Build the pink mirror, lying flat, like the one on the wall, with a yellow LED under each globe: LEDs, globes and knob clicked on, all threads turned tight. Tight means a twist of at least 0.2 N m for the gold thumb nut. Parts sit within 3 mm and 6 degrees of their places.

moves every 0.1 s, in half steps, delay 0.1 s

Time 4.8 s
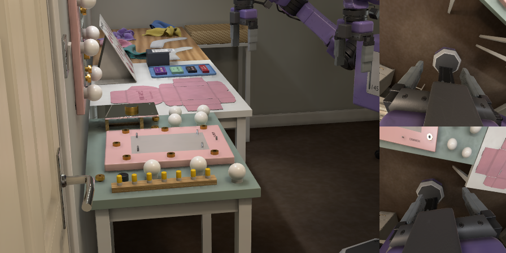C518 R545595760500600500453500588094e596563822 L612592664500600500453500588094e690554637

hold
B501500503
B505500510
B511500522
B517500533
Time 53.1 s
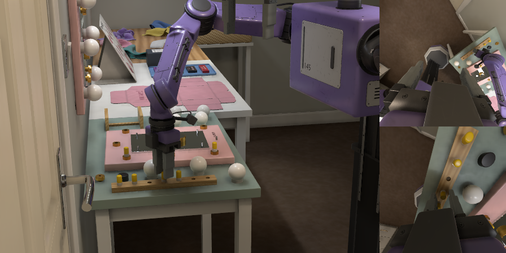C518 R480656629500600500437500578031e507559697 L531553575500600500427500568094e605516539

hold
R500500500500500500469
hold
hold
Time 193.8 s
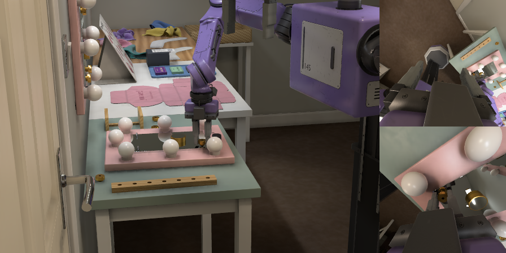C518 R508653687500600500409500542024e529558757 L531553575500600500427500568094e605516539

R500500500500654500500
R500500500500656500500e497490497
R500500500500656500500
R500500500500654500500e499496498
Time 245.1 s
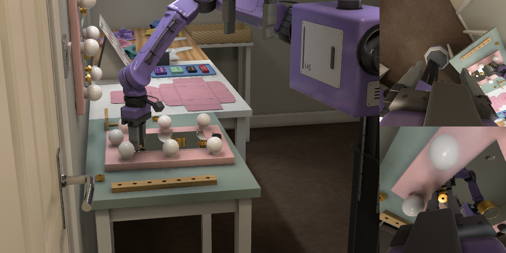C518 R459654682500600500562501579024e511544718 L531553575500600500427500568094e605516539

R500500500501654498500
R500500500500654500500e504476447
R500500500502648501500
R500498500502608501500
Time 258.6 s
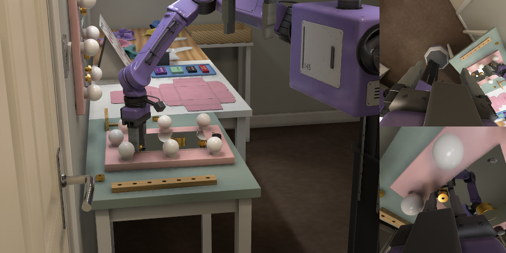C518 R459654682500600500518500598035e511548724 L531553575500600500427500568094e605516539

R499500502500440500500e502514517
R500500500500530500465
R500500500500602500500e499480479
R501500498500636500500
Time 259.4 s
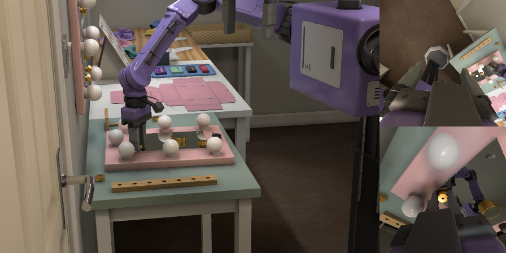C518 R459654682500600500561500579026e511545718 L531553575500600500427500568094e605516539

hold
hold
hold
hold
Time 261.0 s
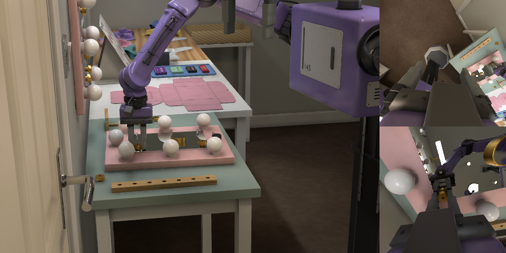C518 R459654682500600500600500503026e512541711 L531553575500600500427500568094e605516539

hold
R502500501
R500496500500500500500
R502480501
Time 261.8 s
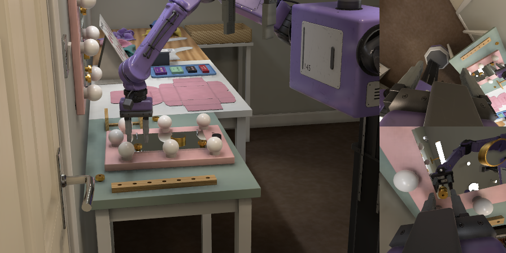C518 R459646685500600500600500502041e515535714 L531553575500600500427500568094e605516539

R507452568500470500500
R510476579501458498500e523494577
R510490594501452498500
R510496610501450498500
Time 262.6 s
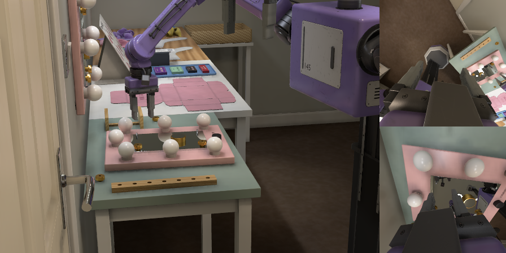C518 R462639714500600500590500543043e523533736 L531553575500600500427500568094e605516539

R514502632500448500500e551536588
R514502632502448499500e552540582
R514502632502448499500
R514500632502448499500
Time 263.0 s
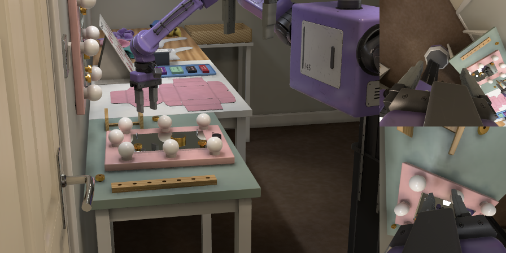C518 R464640737500600499572500570043e533541755 L531553575500600500427500568094e605516539

R512500632500450500500
R512500632500450500500e546552554
R514502626500448500500e539542541
R512504609502448501500e523524523
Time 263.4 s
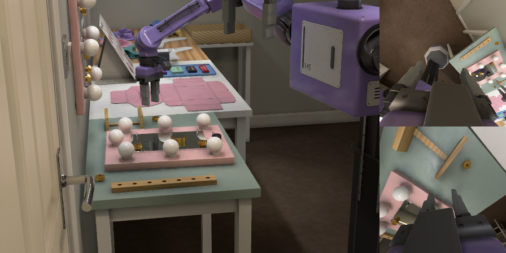C518 R465640758500600499550501587043e541548764 L531553575500600500427500568094e605516539

R510506592502450501500e507504506
R509516583502460499500e495500497
R507528581502472499500e490512497
R505542566
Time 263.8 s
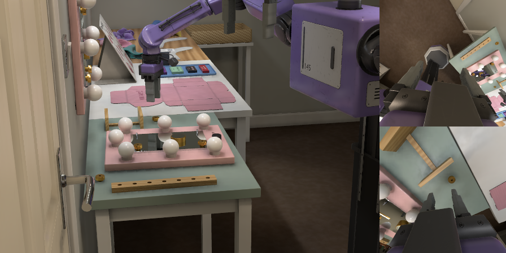C518 R467641771500600499530500595043e542549765 L531553575500600500427500568094e605516539

R503548544
R502536523
hold
hold
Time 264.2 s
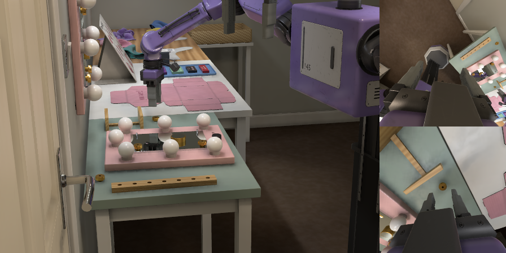C518 R467648778501600500526500597043e540553765 L531553576500600500427500568094e605516539

hold
hold
hold
hold
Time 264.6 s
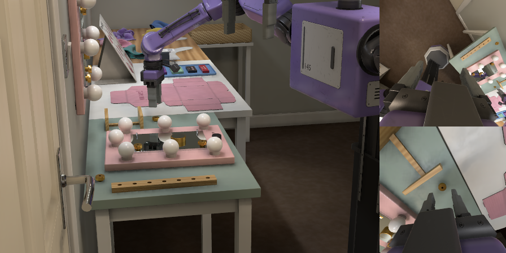C518 R467648778501600500526500597043e540554765 L531553575500600500427500568094e605516539

hold
R499514498
R499530498
R501554498
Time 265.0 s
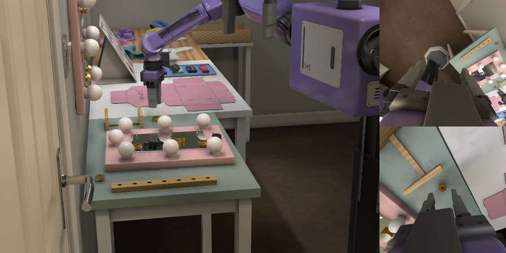C518 R467649778500600500526500597043e540554765 L531553575500600500427500568094e605516539

R501568498499500502500
R500568500
R500556500
R500536500
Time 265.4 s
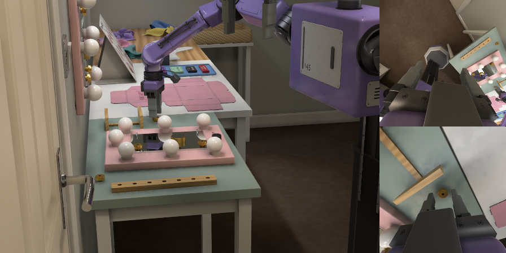C518 R467660778500600500526500597043e536559763 L531553575500600500427500568094e605516539

hold
hold
R500500500500500500460
R500500500500500500460
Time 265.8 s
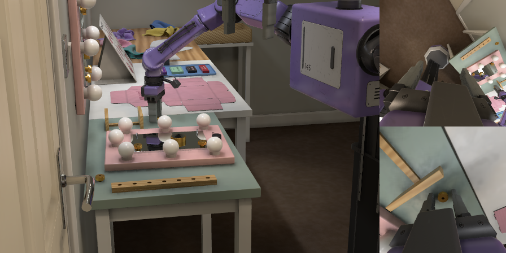C518 R467662778500600500526500597043e535560762 L531553575500600500427500568094e605516539

R500500500500500500460
R500500500500500500490
R500500500500500500490
R500500500500500500490
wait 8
R500484500
R501466496
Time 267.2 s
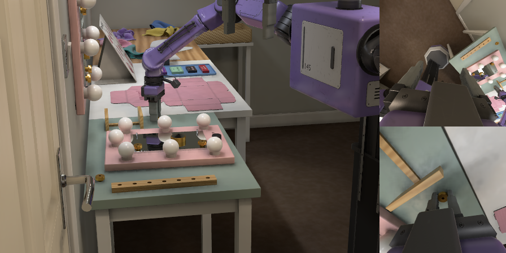C518 R467662778500600500526500597025e535560762 L531553575500600500427500568094e605516539

R509440482e526460511
R520422466500498500500e533432507
R528428456500488500500e527422499
R534444451501476498500e520422489
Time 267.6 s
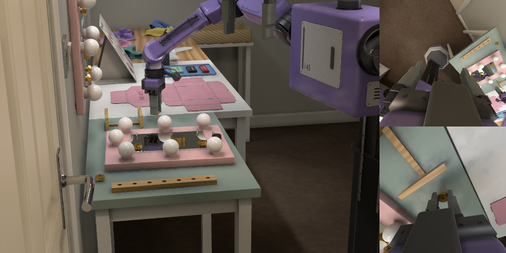C518 R468653775499600500525500597025e538555764 L531553575500600500427500568094e605516539

R540468444501466498500e510426480
R544482435501458498500e502426469
R550492420500454500500e495420457
R557496410498452499500e488418445
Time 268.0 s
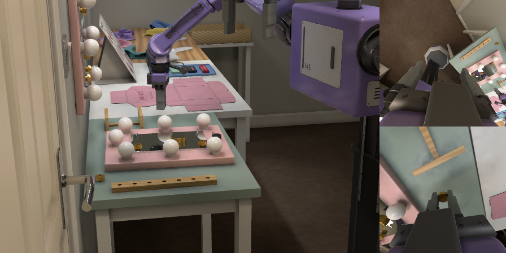C518 R474648765500600500507500600025e541543761 L531553575500600500427500568094e605516539

R561498403498452499500e488422439
R564498399499452498500e492434446
R564500399501452498500e499448456
R564500399501450498500
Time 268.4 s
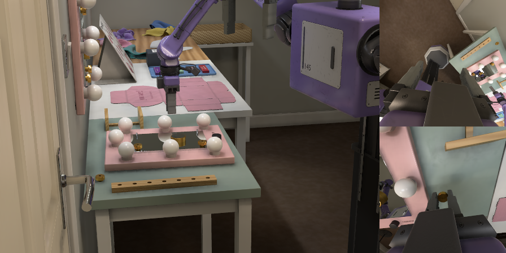C518 R485648748500600500477500597025e539528751 L531553575500600500427500568094e605516539

R564500399500450500500
R562498399498450499500
R560498402498452499500
R555500411498452499500
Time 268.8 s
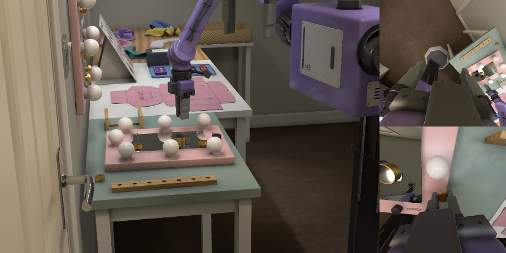C518 R494648735500600500455500589025e539523746 L531553575500600500427500568094e605516539

R548502422498456499500e495482472
R543502433500462500500e492486475
R534506445500474500500e486492474
R528512456e481496472
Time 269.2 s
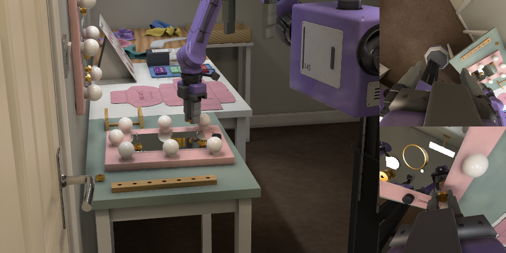C518 R501648723500600500435500576025e538520741 L531553575500600500427500568094e605516539

R518512472e483500477
Re489500487
R504504493
hold
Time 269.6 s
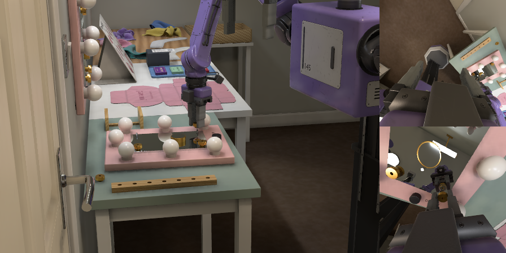C518 R504649718500600500433500574025e536519737 L531553575500600500427500568094e605516539

hold
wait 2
R500502500
R499506502
R499510502
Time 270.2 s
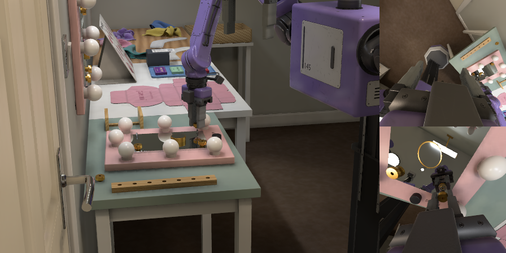C518 R504650718500600500433500574025e535519737 L531553575500600500427500568094e605516539

R500514500
R500514500
R500514500
R500512500
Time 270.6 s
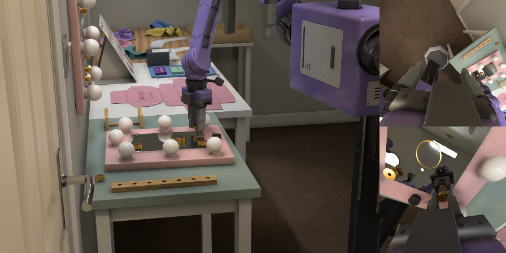C518 R504652718500600500433500574025e533520736 L531553575500600500427500568094e605516539

R498510499500506500500
R500506500500540500500
R500502500500582500500
R499502502500616500500
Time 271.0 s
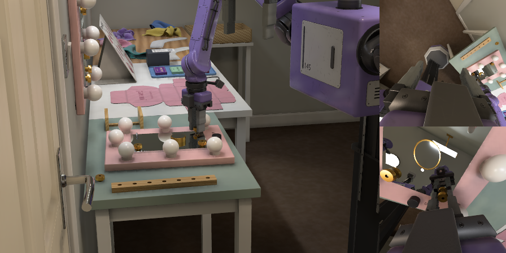C518 R504653718500600500440500580025e531520733 L531553575500600500427500568094e605516539

R499502502500632500500
R499502502500636500500
R499502502500638500500
R499502502500638500500
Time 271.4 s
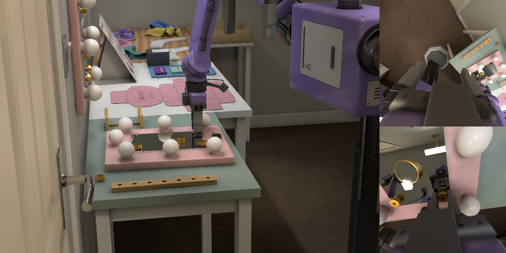C518 R504653718500600500495500600025e529518726 L531553575500600500427500568094e605516539

R499502502500640500500
R501502502500640500500
R501502502500640500500
R501502502500638500500
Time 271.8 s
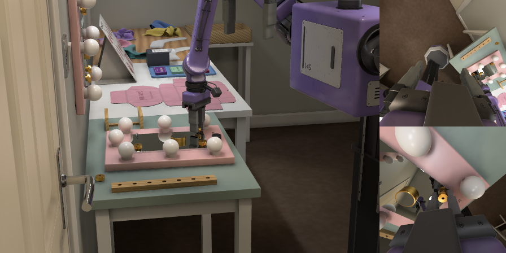C518 R504653718500600500565500576025e528518719 L531553575500600500427500568094e605516539

R501502502500638500500
R501502502500638500500
R501502502500640500500e496502476
R502502501500640500500
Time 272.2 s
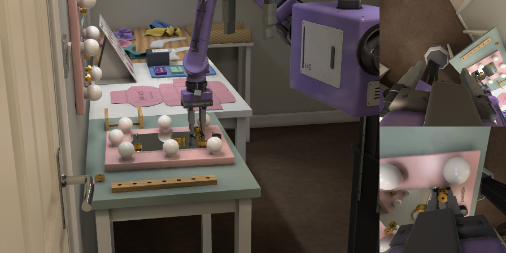C518 R504653718500600500599500512025e527518714 L531553575500600500427500568094e605516539

R502502501500632500500
R502502501500598500500
hold
hold
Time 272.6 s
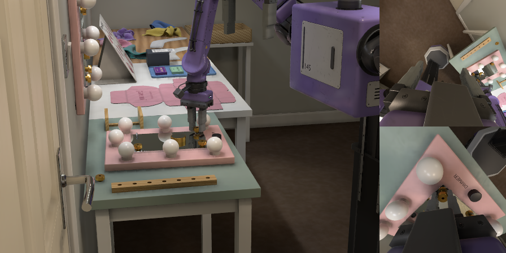C518 R504653718500600500581500442025e526518709 L531553575500600500427500568094e605516539

hold
hold
hold
R500500500
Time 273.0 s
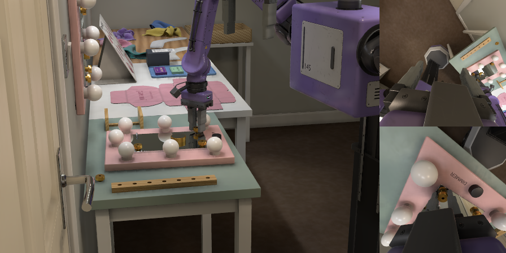C518 R504653718500600500577500437025e526518709 L531553575500600500427500568094e605516539

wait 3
R502502501500454500510
R501502502500408500500
R502502501500370500500
R500500500500356500500
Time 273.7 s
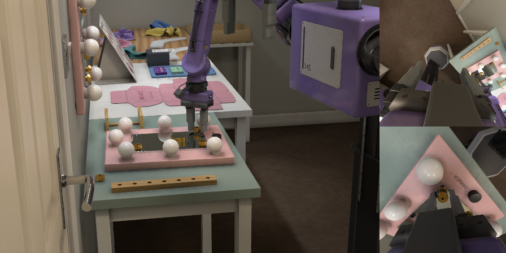C518 R505654718500600500595500469035e526518712 L531553575500600500427500568094e605516539

R500500500500350500500
R500500500500348500500
R500500500500348500500
R500500500500348500500
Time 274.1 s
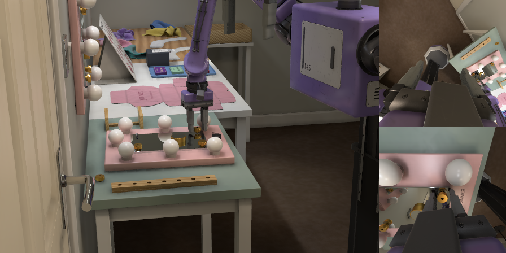C518 R505654718500600500588500548035e527518716 L531553575500600500427500568094e605516539

R500500500500350500500
R498500499500350500500e510504546
R498500499500350500500
R500500500500348500500
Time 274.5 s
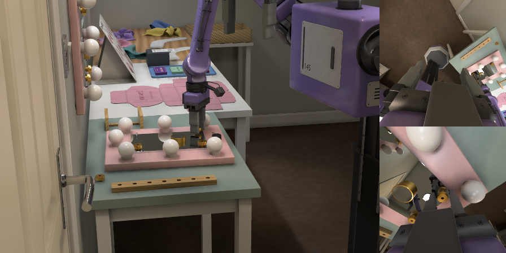C518 R505654718500600500534500594035e528518721 L531553575500600500427500568094e605516539

R500500500500348500500
R500498500500348500500
R500500500500348500500
R498498499499350502500e525524577
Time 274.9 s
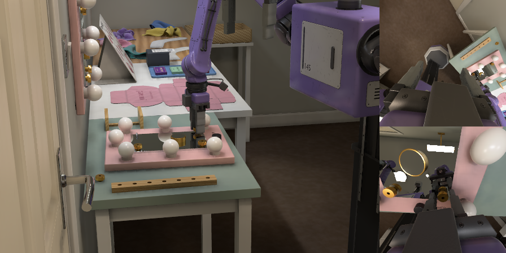C518 R505653718500600500454500589035e530520730 L531553575500600500427500568094e605516539

R500500500500350500500
R500500500500350500500
R500500500500348500500e530538574
R500500500499348502500
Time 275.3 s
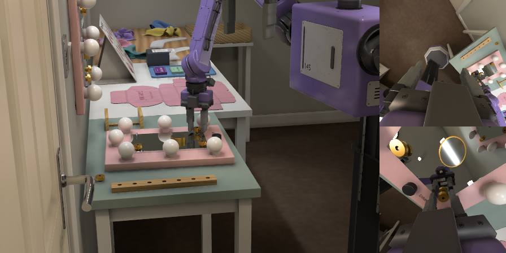C518 R505653718501600500404501527035e534524742 L531553575500600500427500568094e605516539

R498500499499348502500e522528547
R500500500499348502500e510514523
R500500500500348500500
R500498500502348501500e503504505
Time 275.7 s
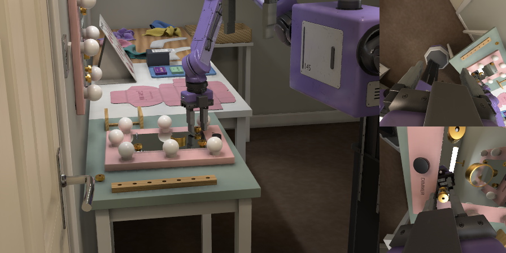C518 R505653718500600500421500438035e538529751 L531553575500600500427500568094e605516539

R500500500500348500500e500500500
R500498500500348500500e499496496
R500500500500348500500e500500500
R500500500500348500500
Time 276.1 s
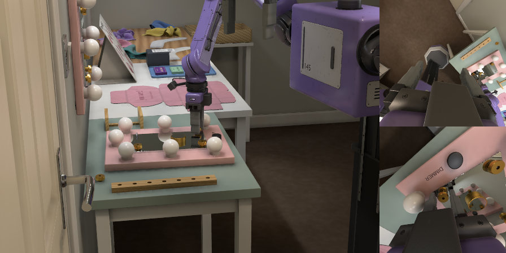C518 R504653718500600500482500402035e538529751 L531553575500600500427500568094e605516539

R500500500500348500500
R500500500500362500500
R500500500500440500500e508514517
R500500500500528500465e492486483
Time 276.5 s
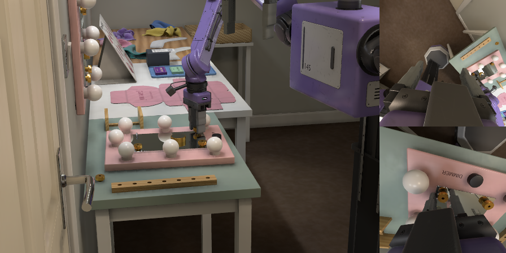C518 R504653718500600500559500420035e540532755 L531553575500600500427500568094e605516539

R500500500500602500500
R498498499500636500500
R498498499500648500500
R498498499500652500500
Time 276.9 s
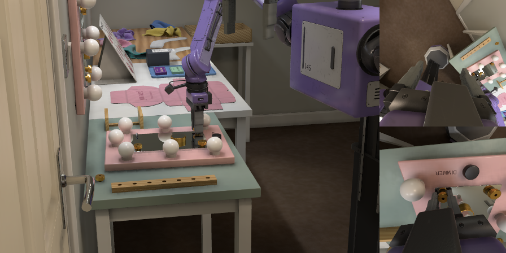C518 R505653718500600500503500400024e537527747 L531553575500600500427500568094e605516539

R498498499500652500500
R500498500500652500500e473466424
R499498502502652501500
R499498502502652501500
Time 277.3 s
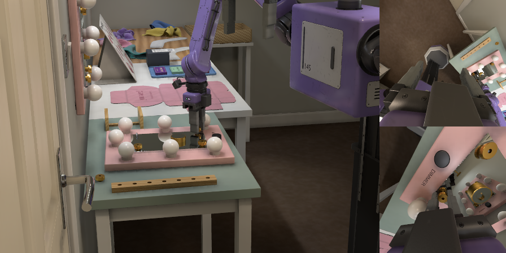C518 R505654718500600499436500423024e533522738 L531553575500600500427500568094e605516539

R499498502502652501500
R499498502502652501500
R499498502500652500500
R499498502500652500500
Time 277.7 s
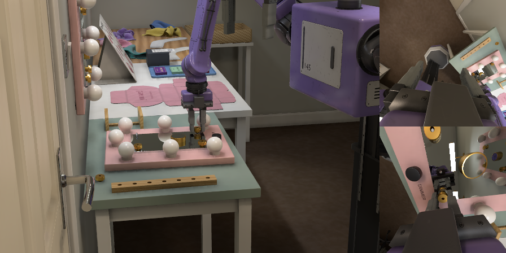C518 R504654718500600499400500505024e529519725 L531553575500600500427500568094e605516539

R501498502501652498500
R501498502501652498500
R501498502501652498500
R501498502501654498500
